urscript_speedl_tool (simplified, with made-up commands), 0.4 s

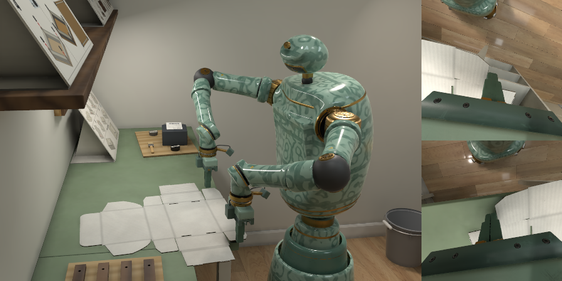R 2 740 1589, 1 100 0, 25 0 -97, 0. L 102 740 1206, 1 100 0, 25 -1 -97, 0. Base. Camera 766, 1 33 94, 100 -2 0

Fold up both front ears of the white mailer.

right: speedl(in_tool([0.001, -0.004, 0.025, 0.00, 0.00, 0.00]), a=5)
right: rq_move(243)
left: speedl(in_tool([0.000, 0.006, 0.022, 0.00, 0.00, 0.00]), a=5)
left: rq_move(255)
set_base([0.000, 0.000, 0.000])
